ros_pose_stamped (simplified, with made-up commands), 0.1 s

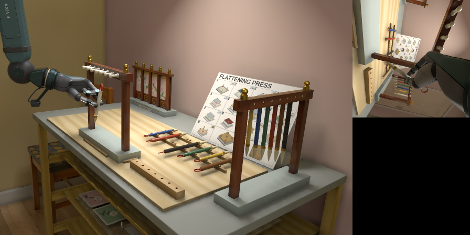R 447 439 213, 86 20 -47, -13 97 18, 0, tips 15 36 124, 16 56 125, 6 45 62. Base. Camera 1279 -151 462, -63 73 -28, 75 66 5
pose: {position: {x: 0.4465, y: 0.4393, z: 0.2130}, orientation: {x: -0.010, y: 0.858, z: 0.112, w: 0.502}}
gripper: {position: 0.0000}
thumb: {thumb_x: 0.0154, thumb_y: 0.0360, thumb_z: 0.1241}
index: {index_x: 0.0161, index_y: 0.0560, index_z: 0.1254}
middle: {middle_x: 0.0061, middle_y: 0.0451, middle_z: 0.0623}
base: {forward: 0.0000, left: 0.0000, turn_left: 0.000}

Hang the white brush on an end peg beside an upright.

pose: {position: {x: 0.4339, y: 0.4490, z: 0.2221}, orientation: {x: -0.073, y: 0.789, z: 0.112, w: 0.600}}
thumb: {thumb_x: 0.0164, thumb_y: 0.0484, thumb_z: 0.1202}
index: {index_x: 0.0183, index_y: 0.0450, index_z: 0.1212}
middle: {middle_x: 0.0061, middle_y: 0.0451, middle_z: 0.0621}
base: {forward: 0.0001, left: 0.0000, turn_left: 0.000}
